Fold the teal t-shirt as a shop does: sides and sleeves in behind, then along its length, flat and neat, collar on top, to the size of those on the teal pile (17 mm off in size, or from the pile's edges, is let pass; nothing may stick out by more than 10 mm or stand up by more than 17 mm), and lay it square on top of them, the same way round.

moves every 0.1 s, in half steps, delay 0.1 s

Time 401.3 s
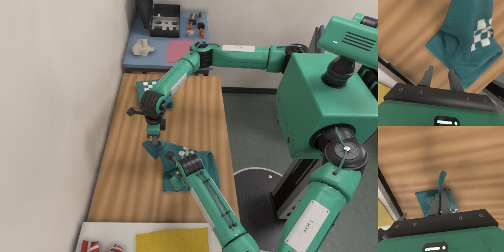C551 R473721404500600491498509600003e519669490 L500735362492598521581494558039e555682274

L477516515496532502500
L477520515498532504500
L478524513498534504497e477500523
L478524513496534502500e475500525
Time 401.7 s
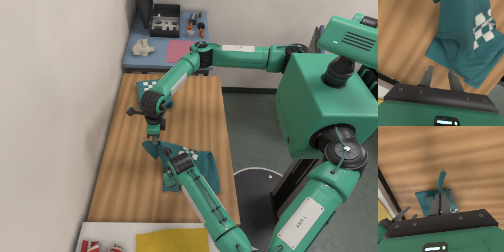C551 R473721404500600491498509600003e519669490 L495739364495598520592497538039e551683278

L478524513496532502500
L480526513496530502500
L484524509498528504500
L488518508498524502500
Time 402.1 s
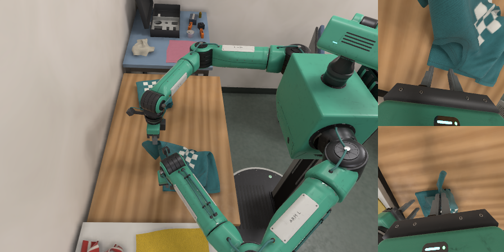C551 R473721404500600491498509600003e519669490 L490745367499598518599499515036e547684283

L492514506498516502500
L496506504498508502500
hold
hold
